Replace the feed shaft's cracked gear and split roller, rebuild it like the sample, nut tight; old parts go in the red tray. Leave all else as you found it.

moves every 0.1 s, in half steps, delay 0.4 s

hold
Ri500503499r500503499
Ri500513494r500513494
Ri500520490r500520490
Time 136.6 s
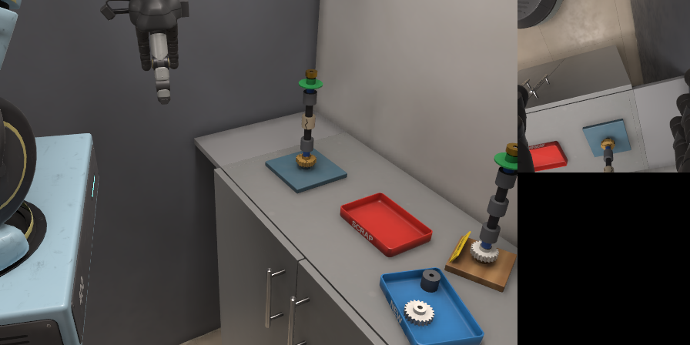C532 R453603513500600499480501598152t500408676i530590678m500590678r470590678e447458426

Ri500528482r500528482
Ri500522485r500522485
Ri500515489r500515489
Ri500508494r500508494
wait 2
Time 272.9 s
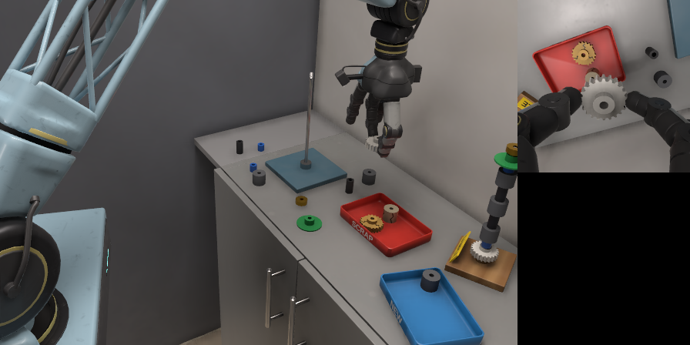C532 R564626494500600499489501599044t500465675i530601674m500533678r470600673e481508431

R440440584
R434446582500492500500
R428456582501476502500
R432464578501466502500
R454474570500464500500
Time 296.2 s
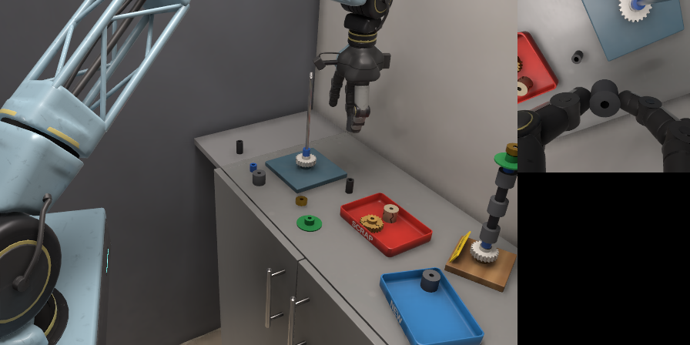C532 R557632528500600501496499600025t500476676i530598675m500524678r470596676e479527452

R440412509500494500500
R430426525500480500500
R439448539498470501500e471492503
R459472545498468501500
R493494538498474501500
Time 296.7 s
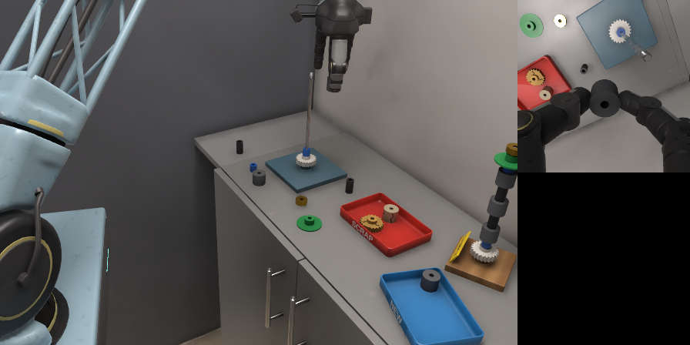C532 R544607528500600501504499600025t500476676i530594676m500524678r470594676e468513445

R520506527500486500500
R529506515500494500500
R518504506
R506500500
hold
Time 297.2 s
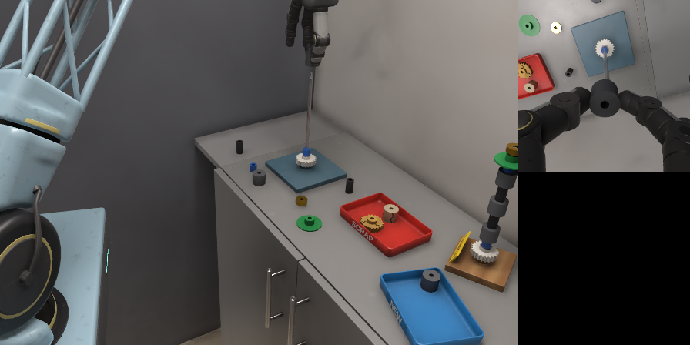C532 R534598537500600500481500598025t500476676i530594676m500524678r470594676e463511446

hold
hold
hold
R499500498
R496502498
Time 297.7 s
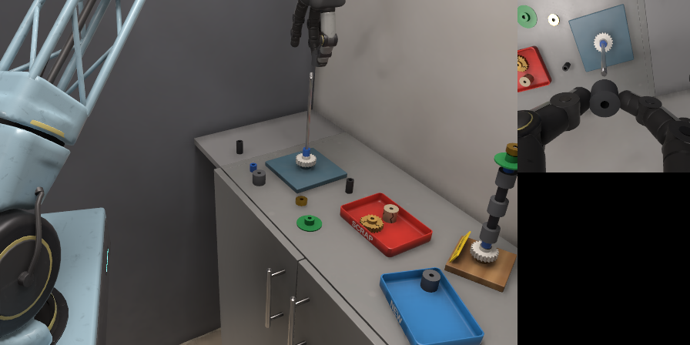C532 R537599538500600500480500598025t500476676i530594676m500524678r470594676e466515448

R492504496
R489504496
R489504496
R492504496
R492504496
R492506496
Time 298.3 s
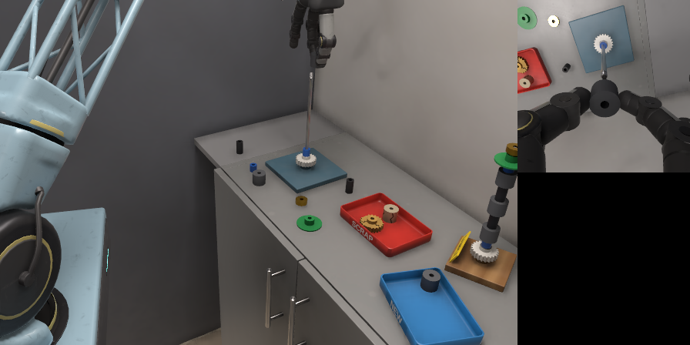C532 R536600538500600500480500598025t500476676i530594676m500524678r470594676e465514448

R492508496
R495510497
R496510498
R499510498
R500510500
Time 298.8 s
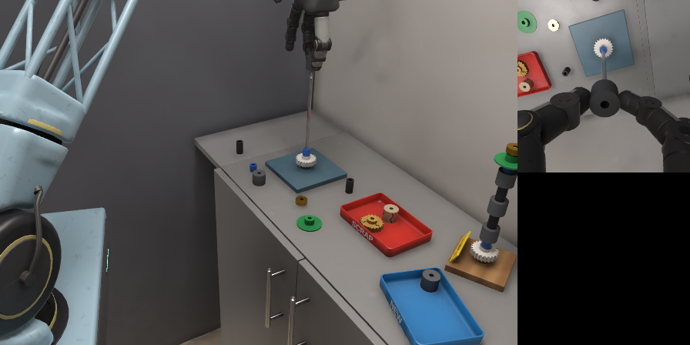C532 R534601537500600500480500598025t500476676i530594676m500524678r470594676e464512447

R502512499
R500512500
hold
hold
hold
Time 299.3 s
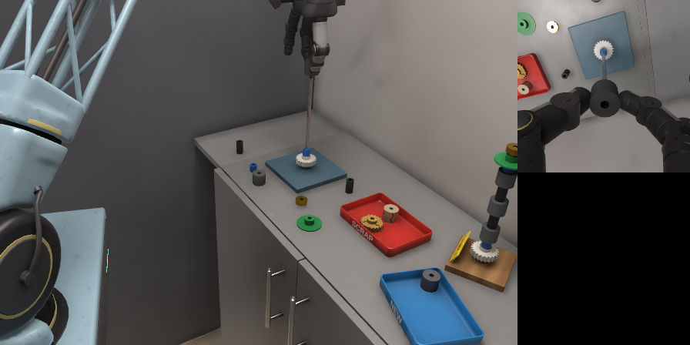C532 R533604537500600500480500598025t500476676i530594676m500524678r470594676e463512447

R500518497
R499540498
R500560500500500497500
R497566500502500490500
R494570500505500475500e448490510
R490570498509500458500
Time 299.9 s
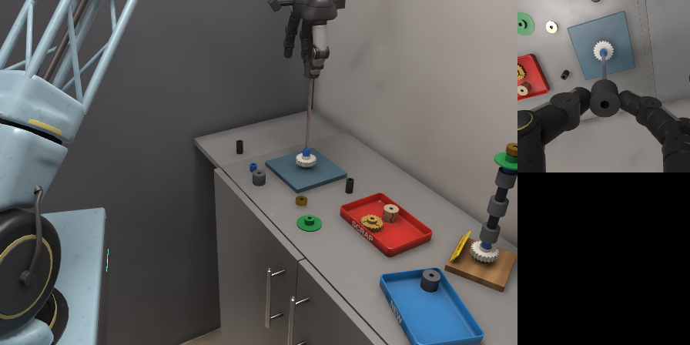C532 R533606537500600500480500598025t500476676i530594676m500524678r470594676e464513447

R490568498509500448500
R492568496510500447500e406488516
R490572498510500453500e411508528
R492576499508498459500
R494584500505498475500
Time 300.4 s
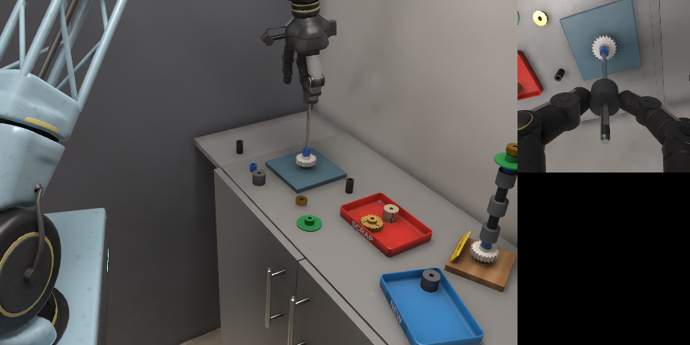C532 R533623537515599503480500598025t500476676i530594676m500524678r470594676e456512450

R497590500
R499576498
R499552498
R499524498
hold
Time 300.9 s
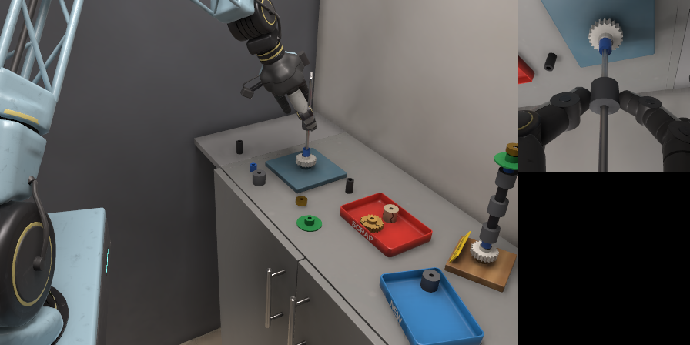C532 R532641537548587510480500598025t500476676i530594676m500524678r470594676e436516457

R499502498
hold
hold
Rt500503499m500495499
R500502500t500499500m500499500
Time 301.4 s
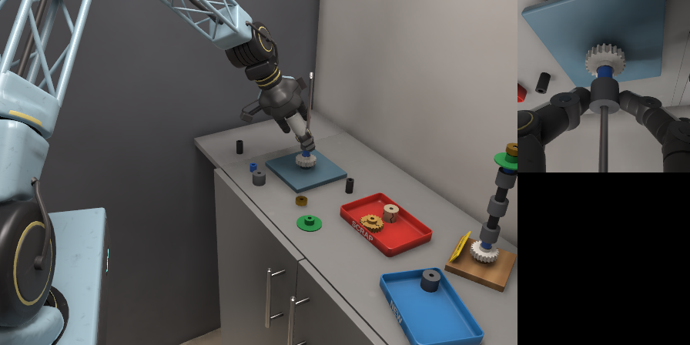C532 R532652537549587510480500598025t500476676i530594676m500524678r470594676e436522462

Rm500501500
R496500498t500499500
R481490496t500499500m500501500
R460482490t500499500m500501500
R432476482t500495500i500502499m500505500r500502499
R418476468498498501500t500491500i500515492m500508500r500515492
R437484441498492507500i500517491m500506500r500520489
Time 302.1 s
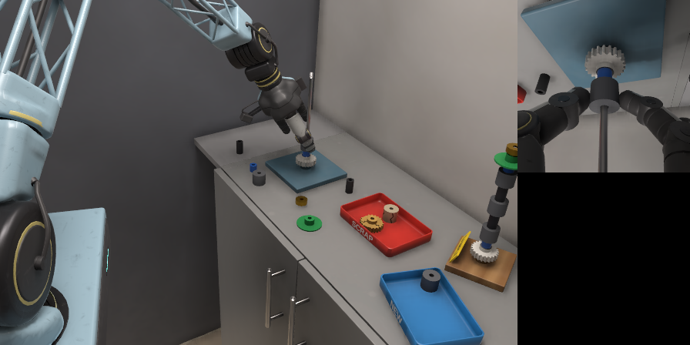C532 R532653537549587510480500598028t500474676i530594676m500525678r470594676e436522462

R475494411496488514500i500517490
R515504391494484518500i500516489r500515490e565438434
R531508385493482519500i500514490r500512491e576446435
R543510387493486522500i500510492r500510492e584460442
R556508392492494525500i500505495e589472451
